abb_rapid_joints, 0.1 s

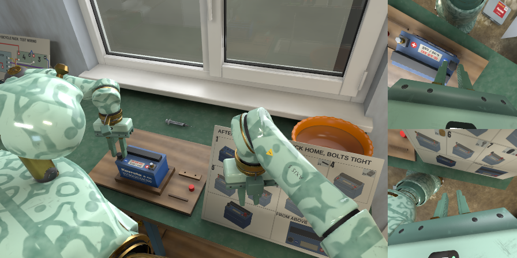R joints 129 64 -92 129 -112 123 -16, 401 -263 228, 0 -1 -100, 63 -77 1, 21. L joints 121 56 -103 130 -101 99 -110, 379 198 140, -18 -10 -98, -49 87 0, 24. Torso joints 200. Base. Camera 56 -415 772, 57 49 -66, 60 -80 -8
T_ROB_R: MoveAbsJ [128.9,64.0,-91.6,128.7,-112.1,123.0,-15.8], vmax, fine, tool0;
T_ROB_R: g_MoveTo 21.0;
T_ROB_L: MoveAbsJ [121.2,56.2,-102.6,130.2,-101.2,99.1,-109.9], vmax, fine, tool0;
T_ROB_L: g_MoveTo 24.5;
Set_torso [199.7];
Set_base [0.0,0.0,0.0];

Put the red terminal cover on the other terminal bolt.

T_ROB_L: MoveAbsJ [121.6,56.2,-102.3,130.3,-100.8,99.6,-109.9], vmax, fine, tool0;
T_ROB_L: g_MoveTo 32.5;
